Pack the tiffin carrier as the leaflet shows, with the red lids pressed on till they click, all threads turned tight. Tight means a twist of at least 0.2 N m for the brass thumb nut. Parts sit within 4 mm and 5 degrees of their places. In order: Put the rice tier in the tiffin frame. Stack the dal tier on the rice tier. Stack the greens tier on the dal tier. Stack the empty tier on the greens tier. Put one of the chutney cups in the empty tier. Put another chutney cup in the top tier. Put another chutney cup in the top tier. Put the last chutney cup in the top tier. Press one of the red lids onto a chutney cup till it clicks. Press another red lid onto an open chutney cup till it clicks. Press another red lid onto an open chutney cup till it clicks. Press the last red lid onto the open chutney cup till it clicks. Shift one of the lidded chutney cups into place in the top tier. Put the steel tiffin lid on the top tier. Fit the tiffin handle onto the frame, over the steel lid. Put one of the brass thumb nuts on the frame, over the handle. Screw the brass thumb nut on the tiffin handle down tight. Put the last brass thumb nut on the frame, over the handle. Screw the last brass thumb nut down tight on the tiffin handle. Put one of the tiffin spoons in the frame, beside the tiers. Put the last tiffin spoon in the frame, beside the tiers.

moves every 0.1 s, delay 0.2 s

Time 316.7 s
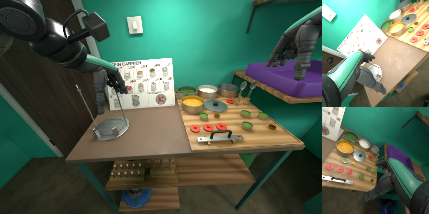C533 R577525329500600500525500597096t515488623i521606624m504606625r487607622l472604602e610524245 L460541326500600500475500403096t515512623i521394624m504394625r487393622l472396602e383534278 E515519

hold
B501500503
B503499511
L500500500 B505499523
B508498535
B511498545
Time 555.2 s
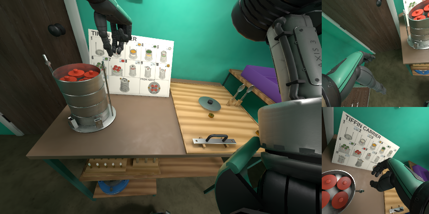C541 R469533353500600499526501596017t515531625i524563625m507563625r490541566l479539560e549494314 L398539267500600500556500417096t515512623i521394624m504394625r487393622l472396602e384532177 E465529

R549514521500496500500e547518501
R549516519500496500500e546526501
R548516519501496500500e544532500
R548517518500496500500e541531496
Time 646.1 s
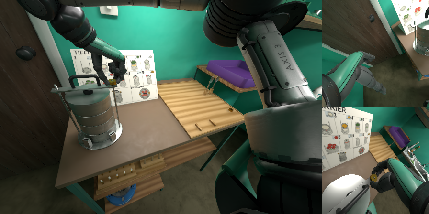C538 R461548342500600500571500571018t514530624i524564625m506564625r491540559l479540553e528495313 L395541270500600500557500418096t515512623i521394624m504394625r487393622l472396602e382544188 E465529

R500500500t503512497i499492498m500494498r499501499
Rm500495498l500501499
R500500500500499500500t502509497i499494498m500496498
R500500500500495500500t500503499i500498499m500499499
R500500500500487500500t499500500i500501500m500501500r500499501l500499501e511496500
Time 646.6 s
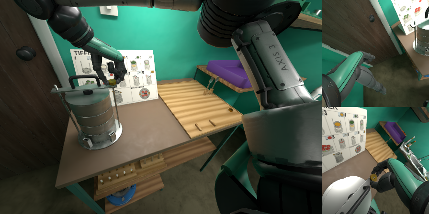C538 R460548342500600500573500568019t515530624i524564626m506564625r490541557l479541551e525495312 L395541271500600500557500418096t515512623i521394624m504394625r487393622l472396602e382544188 E465529

R500500500500469501500t500499500i500501500
R501500500500453501500t500498500i500502500m500502500e542497507
R502500499500446501500t500498500i500502500m500502500
R501499499500444501500t500497500i500503500m500504500e553510510
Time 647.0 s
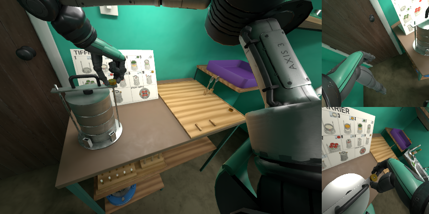C538 R461548342500600500556500583022t515529624i524566626m506565625r490540558l478541552e531493313 L395541270500600500557500418096t515512623i521394624m504394625r487393622l472396602e382544188 E465529

R501499499500444501500i500503500
R501499500500444501500m500502500r500500503l501499502e549524509
R501500500499444501500r500500504l501499505
R501499501499445501500r500499504e533529507
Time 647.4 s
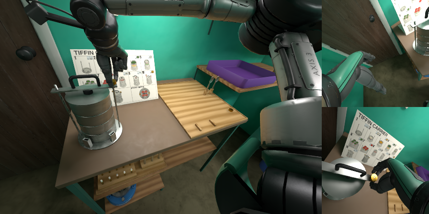C538 R461549342500600500467500594028t515526624i524569626m506569625r490540558l478540552e558500318 L395541270500600500557500418096t515512623i521394624m504394625r487393622l472396602e382544188 E465529

R501499501500447501500r500501504
R501499501500450502500i499499500r500501503l500500502
R501499501499466502500r500501503l500500502
R500500502499486501500r500500502
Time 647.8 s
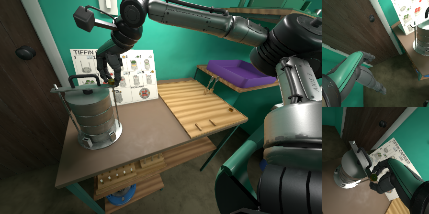C538 R461548342501600501413501550029t515525624i524569626m506569625r490540562l479539557e566509320 L395541270500600500557500418096t515512623i521394624m504394625r487393622l472396602e382544188 E465529

Rl500500502
R500500499r500500501
hold
hold
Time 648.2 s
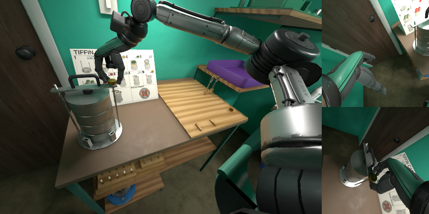C538 R461548342500600500402499521028t515525624i523568626m506569625r490540565l478539559e567514322 L395541270500600500557500418096t515512623i521394624m504394625r487393622l472396602e382544188 E465529

R500500500500501500500t500504500i500495500m500495500
R500500499500503500500
R500500499500506500500t500504500i500494500m500495500
R501500500500512499500t500504501m500499500
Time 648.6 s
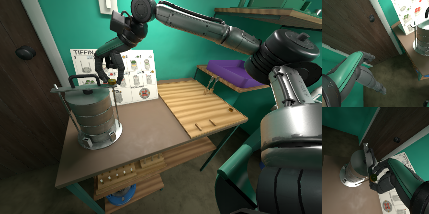C538 R461548342500600500402500522027t515526624i523568626m506568625r490541566l478539560e567514322 L395541270500600500557500418096t515512623i521394624m504394625r487393622l472396602e382544188 E465529

R501500499499529499500t500504500i500499499
R500501499500545499500t501505498i500496498m500495498
R500501500500553499500t502511496i499492497m499491496r500500497l501500497e481473493
R500500500500555499500t502516494i498489497m499488495
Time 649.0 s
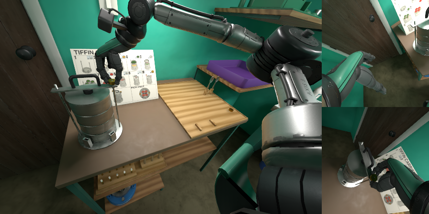C538 R461548342500600499410500544021t514530625i524564626m506567626r490541566l478539560e567511321 L395541270500600500557500418096t515512623i521394624m504394625r487393622l472396602e382544188 E465529

R500500500501556499500r500500497e460471492
R500500500501556499500r500500497l501500498
R501500500500556499500m500490497r500500497l501500498e448480490
R501500500500556499500l500500498
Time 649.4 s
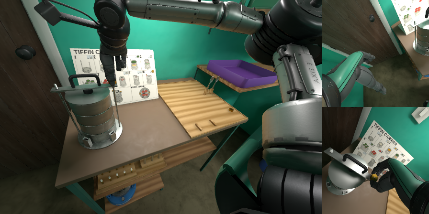C538 R461548342499600499468501595018t515531624i524563625m506565625r490540563l479539557e556500318 L395541270500600500557500418096t515512623i521394624m504394625r487393622l472396602e382544188 E465529

R500500499500556498500m500491497r500500497l500500498
R500500499500554498500e451499488
R500500499500535499500r500501497l500501498
R501499498500513500500
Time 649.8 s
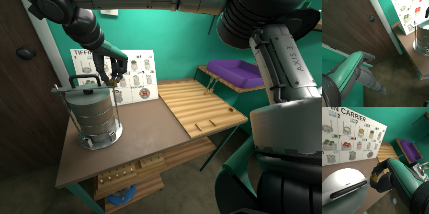C538 R461548342499600500549500587018t516531624i524562625m506565625r490540560l479539555e534495314 L395541270500600500557500418096t515512623i521394624m504394625r487393622l472396602e382544188 E465529

hold
Rt500516495r500501498l500501498
R500499499500500500500
hold
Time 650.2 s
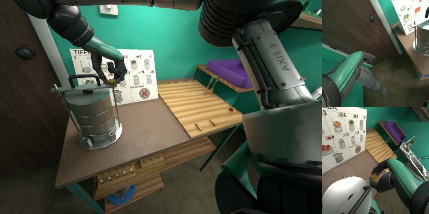C538 R461548342500600500574500567018t516531624i523563625m506565625r490541558l479540553e526495312 L395541270500600500557500418096t515512623i521394624m504394625r487393622l472396602e382544188 E465529

Rr499502499
hold
Rt500514496i499492498m500492497
R501499499500495500500t500506498i500496499m500496499r500499500
R500500498500488501500t500499500i500501500m500501500
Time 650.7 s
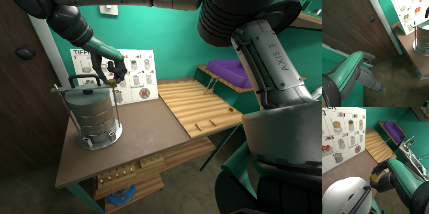C538 R461548342500600500575500567018t515531624i523563625m506565625r490543556l478541551e525495312 L395541270500600500557500418096t515512623i521394624m504394625r487393622l472396602e382544188 E465529

R500500499499473501500r501499500
R501500499499456501500t499498500i499502500m500502500e538497507
R502500499500446501500t499498500i500501500m500502500
R502499499500444501500t499497500i500502500m500503500e553508510
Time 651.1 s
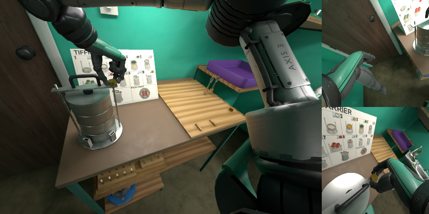C538 R461548342500600500553500585021t516529624i524565626m506566626r490542556l478541551e530494313 L395541270500600500557500418096t515512623i521394624m504394625r487393622l472396602e382544188 E465529

R501499499500443501500m500502500
R500499499500443501500t500499500i500501499e550522509
R501499500500444502500i500502500r500499502l500499501
R501499500499444502500i500501500e537529507
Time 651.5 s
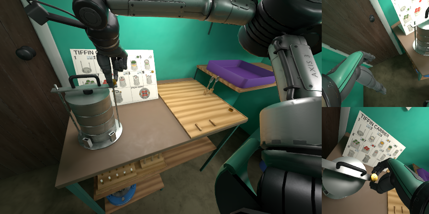C538 R461549342501600500473500596026t515526624i524567626m506569626r491542556l478541551e551497317 L395541270500600500557500418096t515512623i521394624m504394625r487393622l472396602e382544188 E465529

R501499501499445502500t500499500r499499503
R501498501500447502500r499499504l501499505
R500499501500460502500r500498504l501499504
R500499501500481502500i500501500r500499506
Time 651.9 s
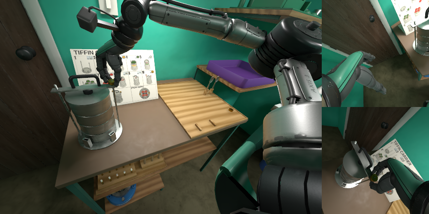C538 R461549342501600500412501547027t515526624i524568625m506569626r490541558l478540552e566509321 L395541270500600500557500418096t515512623i521394624m504394625r487393622l472396602e382544188 E465529

R500499500500495501500l500500502
hold
Rt500499501l500500502
Rr500501501l500500502
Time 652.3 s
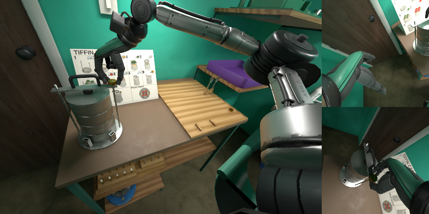C538 R461548342500600500402500521028t515526624i524569625m506569626r490540564l479539556e567514322 L395541270500600500557500418096t515512623i521394624m504394625r487393622l472396602e382544188 E465529

Rt500501501i500497500m500497500l500500503
R500500501500501500500t500505500i500495500m500494500r500500501
R501499500500503500500t500506500i500495500
R501499500500506500500t500506500i500495500m500494500
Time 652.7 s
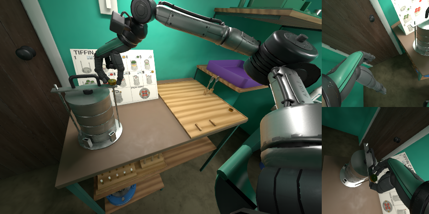C538 R461548342500600500402500522025t515526625i524567625m506567626r490540566l478539559e567514322 L395541270500600500557500418096t515512623i521394624m504394625r487393622l472396602e382544188 E465529

R500500499500512499500t500505500i500499500m500499499
R500500499500528499500t501504498i499497499m500496498l501500499
R500500499500544499500t502512496i499494498m500493497r500500498l501500498
R499500499500553499500t503517494i498490497m500489496r500500497l501500497e481472493
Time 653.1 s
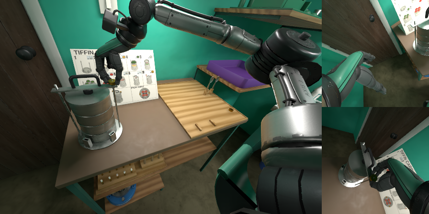C538 R461548342500600500407500536021t514529625i524565626m506565626r490540566l478539560e567513322 L395541270500600500557500418096t515512623i521394624m504394625r487393622l472396602e382544188 E465529

R499500499500556499500t503518494i498489497
R499500499501556499500r500500497l501500497
R499500500501556499500r500500497e453475491
R499500500500556499500i499490497l500500498
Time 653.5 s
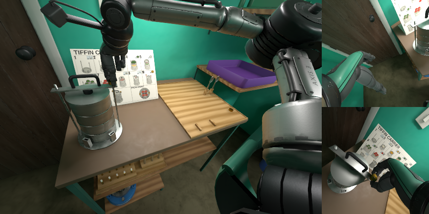C538 R461548342500600499459501591018t514531624i524564625m507564625r490540563l479539557e560503319 L395541270500600500557500418096t515512623i521394624m504394625r487393622l472396602e382544188 E465529

R499500500500557499500r500500497l500500498e446486489
R499500500500557498500
R499500500500553498500t504518494r500501497l500501498e449494485
R499500500500535499500
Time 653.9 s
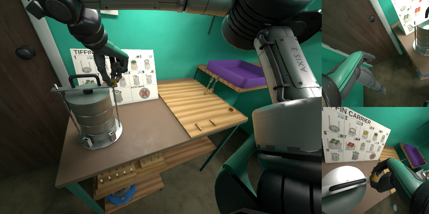C538 R461548342499600500549500587018t514530624i524563625m507563625r490540560l479540554e534495315 L395541270500600500557500418096t515512623i521394624m504394625r487393622l472396602e382544188 E465529

R499499500500514500500
Rt505518494r499501498l500501498
hold
Rt504515496i498493498m499493497
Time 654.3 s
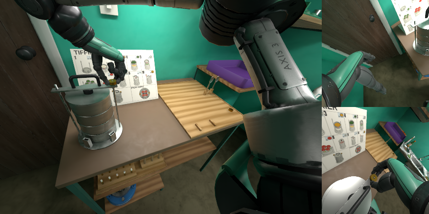C538 R461548342500600500574500568018t514530624i524563625m507563625r490541558l479541552e526494312 L395541270500600500557500418096t515512623i521394624m504394625r487393622l472396602e382544188 E465529

R499500500500495500500t501506499i499497499m500497499r500500501l500500501
R499500500500487500500t500499500i500501500m500501500e509495499
R500500500499471500500t500499500
R500500499499454500500t500498500i500502500m500502500l501499501
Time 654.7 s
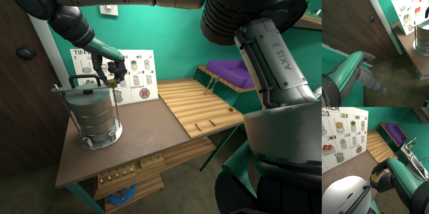C538 R461548342500600501570500571019t514530624i524564625m506564626r490541557l478541552e526494312 L395541270500600500557500418096t515512623i521394624m504394625r487393622l472396602e382544188 E465529

R501500499499446501500t500498500i500502500m500502500e550503510
R501500499500444501500t500497500i500503500m500503500
R501499499500444501500m501503500e552516510
R501500499500444501500m500503500r500500502l500500501
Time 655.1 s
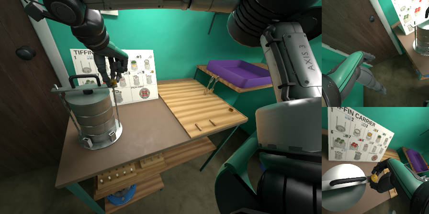C538 R461548342500600500500500600025t514527624i524567625m506567626r490541558l479540553e547495315 L395541270500600500557500418096t515512623i521394624m504394625r487393622l472396602e382544188 E465529

R501499500500444501500m500501500l500498503
R502500501499445501500t501499500r500501504l501498503e534529507
R502500501499447501500r500500504l501498503
R501499501499449502500r500500504l501500502
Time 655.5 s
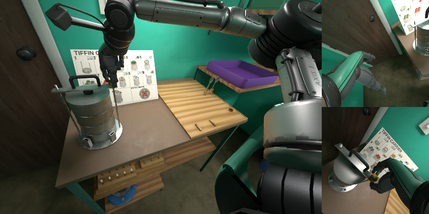C538 R461548342501600500426500567028t514525624i524569626m506569626r490541560l479539555e564505319 L395541270500600500557500418096t515512623i521394624m504394625r487393622l472396602e382544188 E465529

R500499501499464502500r500500502l500500502
R500500501499484501500r500500502
Rr500500502l500500501
Rl500500501
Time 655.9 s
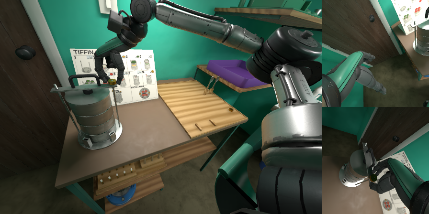C538 R461548342500600500403499522029t515525624i524569626m506569626r490541564l479538558e567512321 L395541270500600500557500418096t515512623i521394624m504394625r487393622l472396602e382544188 E465529

hold
Rr500499501l500501501
Rt500504500i500495500m500495500
R500500499500502500500t500505500i500494500m500494500
R500500499500504500500m500494499
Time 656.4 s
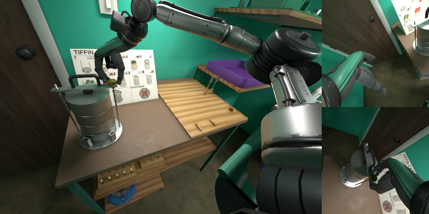C538 R461548342500600500402500521029t515525624i524569626m506569626r490540566l478539559e567513322 L395541270500600500557500418096t515512623i521394624m504394625r487393622l472396602e382544188 E465529

R501500499500507500500t500504500i499494500m500499499
R501500499500515499500t500501500i499498500m500497499
R501500499500532499500t501507498i499495499m500494498r500500499l500500499
R501501499500546499500t502514496i499492497m499489497r500500497l501500497
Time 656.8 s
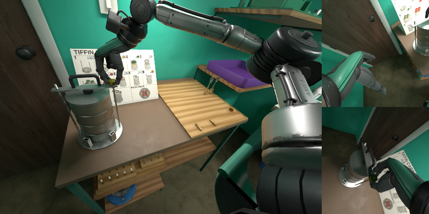C538 R461548342500600500406500534021t514529625i524563626m507566626r490540566l478539559e567512321 L395541270500600500557500418096t515512623i521394624m504394625r487393622l472396602e382544188 E465529

R500501499500553499500t502517494i498490496m499488495e479472493
R500500499500556499500t502516495m499488495r500500497
R500500500501557499500r500500497l501500498e458471491
R500500500501556499500m500489496r500500497l501500498
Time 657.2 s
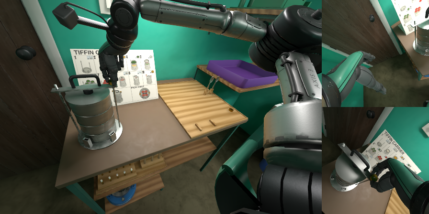C538 R461548342500600499444501583018t515531624i524563625m506565626r490540564l479539557e563505319 L395541270500600500557500418096t515512623i521394624m504394625r487393622l472396602e382544188 E465529

R500500500500556498500r500500497l500500498e447481489
R500500500500556498500r500500497l500500498
R500500500500556499500
R500500499500551499500r500501497l500501498e455503492
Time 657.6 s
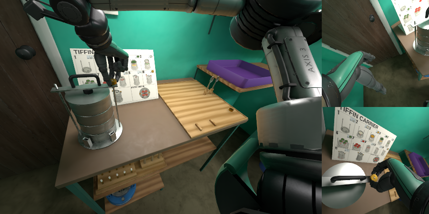C538 R461548342500600500524501597018t516531624i524562625m506565625r491540560l479539554e544495315 L395541270500600500557500418096t515512623i521394624m504394625r487393622l472396602e382544188 E465529

R500500499500530499500
R500500499500510500500
R501500498500501500500
Rt500516494r499501499l500501499
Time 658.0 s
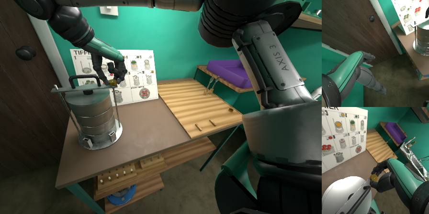C538 R461549342500600500574500567018t516531624i524562625m506565626r491541557l479540552e526495312 L395541270500600500557500418096t515512623i521394624m504394625r487393622l472396602e382544188 E465529

R500499500500500500500
hold
Rt500516495m500490496r500502499l500501499
hold
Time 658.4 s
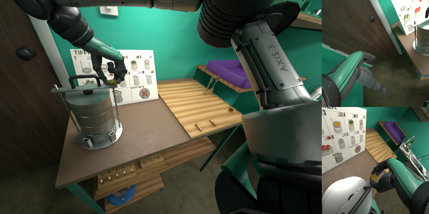C538 R461549342500600500574500567018t515531624i524562625m506565626r490541557l478541551e525495312 L395541270500600500557500418096t515512623i521394624m504394625r487393622l472396602e382544188 E465529

Rt500513496i499493498m500492497
R500500499500494500500t500505499i500497499m500497499r500499500
R500500498500487500500t500499500i500501500m500501500l500499501
R501500498500471501500t500499500m500501500
R501500499500454501500t499498500i499502500m500502500e541497507
